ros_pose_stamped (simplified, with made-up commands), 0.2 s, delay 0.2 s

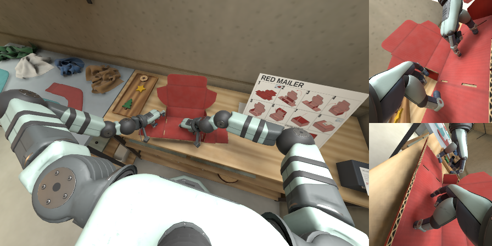R 415 99 793, 12 -3 -99, 23 97 0, 48, tips 12 -2 104, 13 81 104, 5 37 63, -8 34 55. L 414 251 823, 32 -15 -94, -85 39 -35, 29, tips 13 -11 90, 13 -68 91, 5 -37 63, -8 -34 55. Base. Head 17 62. Camera 113 19 1460, 45 14 -88, 30 -95 0
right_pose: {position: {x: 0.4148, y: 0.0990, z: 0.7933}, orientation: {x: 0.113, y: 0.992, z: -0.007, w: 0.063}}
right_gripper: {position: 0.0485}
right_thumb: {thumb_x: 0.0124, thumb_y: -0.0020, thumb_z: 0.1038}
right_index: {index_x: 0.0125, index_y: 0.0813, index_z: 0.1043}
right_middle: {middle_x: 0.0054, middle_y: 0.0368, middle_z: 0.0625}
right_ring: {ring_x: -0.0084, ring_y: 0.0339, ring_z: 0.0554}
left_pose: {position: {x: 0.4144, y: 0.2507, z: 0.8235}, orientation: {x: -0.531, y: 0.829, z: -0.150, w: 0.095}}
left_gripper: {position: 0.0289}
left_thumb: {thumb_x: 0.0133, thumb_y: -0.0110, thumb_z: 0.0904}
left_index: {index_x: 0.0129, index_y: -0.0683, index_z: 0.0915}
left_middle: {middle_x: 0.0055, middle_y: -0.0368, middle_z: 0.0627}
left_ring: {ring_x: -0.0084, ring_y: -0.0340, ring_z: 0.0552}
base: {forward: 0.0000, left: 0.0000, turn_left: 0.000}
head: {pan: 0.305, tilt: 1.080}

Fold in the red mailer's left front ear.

right_pose: {position: {x: 0.4132, y: 0.0986, z: 0.7825}, orientation: {x: 0.109, y: 0.992, z: -0.003, w: 0.061}}
right_gripper: {position: 0.0335}
right_thumb: {thumb_x: 0.0117, thumb_y: 0.0068, thumb_z: 0.1035}
right_index: {index_x: 0.0147, index_y: 0.0759, index_z: 0.1053}
right_middle: {middle_x: 0.0054, middle_y: 0.0368, middle_z: 0.0626}
right_ring: {ring_x: -0.0083, ring_y: 0.0340, ring_z: 0.0554}
left_pose: {position: {x: 0.3744, y: 0.2824, z: 0.8443}, orientation: {x: -0.495, y: 0.848, z: -0.165, w: 0.093}}
left_gripper: {position: 0.0287}
left_thumb: {thumb_x: 0.0133, thumb_y: -0.0112, thumb_z: 0.0906}
left_index: {index_x: 0.0133, index_y: -0.0676, index_z: 0.0912}
left_middle: {middle_x: 0.0054, middle_y: -0.0360, middle_z: 0.0620}
left_ring: {ring_x: -0.0084, ring_y: -0.0332, ring_z: 0.0553}
base: {forward: 0.0001, left: -0.0001, turn_left: 0.000}
